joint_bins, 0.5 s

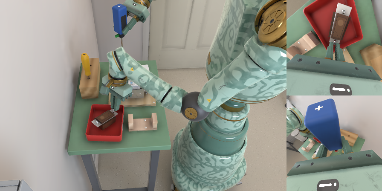R joints 99 47 -121 114 16 -16 -97, 506 -85 244, 52 68 -51, 79 -62 -3, 42. L joints 31 5 -26 85 53 -132 -51, 489 170 61, 10 15 -98, 84 -55 0, 8. Torso joints 400. Base. Camera 323 740 769, 7 -67 -74, -99 -12 2

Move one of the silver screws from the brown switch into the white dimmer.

129 128 128 128 128 128 128 72 157 167 66 128 180 148 166 19 127 128 128 128
